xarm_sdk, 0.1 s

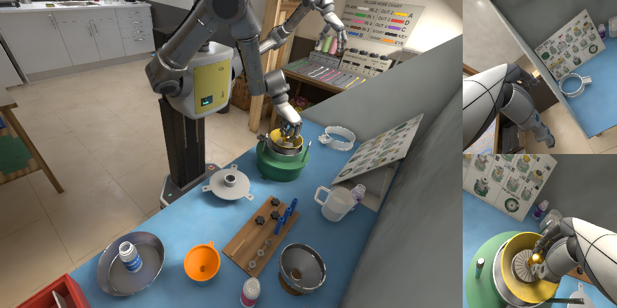R 514 55 949, -1 2 -100, 99 -12 -1, 17, tips 15 30 134, 26 64 134, 6 63 134, -11 46 61. L 386 554 1197, 0 0 -100, -100 0 0, 104, tips 9 10 133, 25 -112 135, 7 -113 135, -11 -113 131. Base. Camera 812 -668 1464, -48 59 -65, 74 67 7
right.set_servo_cartesian([513.5, 55.5, 949.3, -179.5, -0.9, 83.2])
right.set_gripper_position(138)
right.move_thumb(15.3, 30.4, 133.5)
right.move_index(25.9, 64.3, 134.5)
right.move_middle(5.9, 62.6, 134.4)
right.move_ring(-10.7, 46.1, 60.6)
left.set_servo_cartesian([385.8, 554.2, 1196.8, 179.8, 0.0, -90.0])
left.set_gripper_position(850)
left.move_thumb(8.8, 9.9, 133.1)
left.move_index(24.9, -112.4, 134.9)
left.move_middle(6.5, -112.6, 135.3)
left.move_ring(-11.3, -113.3, 131.3)
base.move(0.0, 0.0, 0.0)

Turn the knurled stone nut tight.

right.set_servo_cartesian([511.6, 56.7, 950.6, -180.2, 0.1, 64.3])
right.set_gripper_position(19)
right.move_thumb(15.3, 61.0, 122.5)
right.move_index(23.8, 53.2, 130.5)
right.move_middle(5.8, 50.1, 128.3)
right.move_ring(-10.7, 45.3, 61.0)
left.set_servo_cartesian([385.3, 555.7, 1196.0, 179.9, 0.0, -90.0])
base.move(0.1, 0.1, 0.0)
